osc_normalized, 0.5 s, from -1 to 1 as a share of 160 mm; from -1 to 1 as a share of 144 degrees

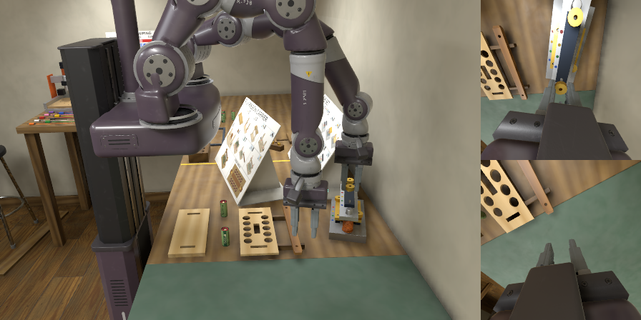R 348 -201 991, 1 0 -100, 97 -25 0, 33. L 502 -22 1012, -1 1 -100, 97 -26 -1, 23. Base. Camera 213 -952 1488, -1 92 -39, 100 0 -3

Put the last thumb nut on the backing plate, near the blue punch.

[0.000, 0.000, 0.000, 0.000, 0.000, 0.000, 0.30, 0.011, -0.026, -0.095, 0.000, 0.000, 0.000, 0.71, 0.000, 0.000, 0.000]
